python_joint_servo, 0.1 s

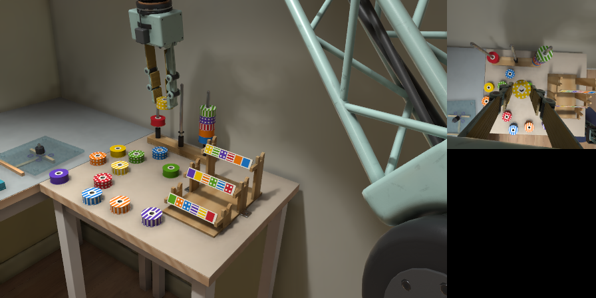R joints 32 48 79 -9 50 68, 807 -527 235, 0 -14 -99, -100 8 -1, 49. Torso joints 182. Base. Camera 100 252 596, 48 -76 -44, -83 -56 7
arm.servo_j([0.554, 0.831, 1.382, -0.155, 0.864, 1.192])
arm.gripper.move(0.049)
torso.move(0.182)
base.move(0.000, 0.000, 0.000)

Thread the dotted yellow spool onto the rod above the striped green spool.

arm.servo_j([0.598, 0.805, 1.372, -0.155, 0.901, 1.116])
arm.gripper.move(0.047)
